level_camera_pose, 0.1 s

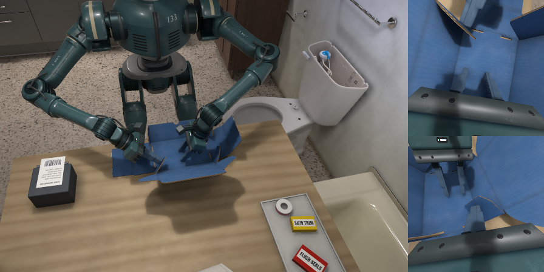R -126 871 640, 78 62 -11, 8 -28 -96, 0. L -43 906 695, -46 88 -11, -22 0 98, 36. Base. Camera 924, 3 75 66, 100 -4 0
R468718410578562489508472404000 L489726424454588489478500598036 B500500500

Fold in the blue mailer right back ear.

R458717409578562489509472404000 L489730424455589490478500598036
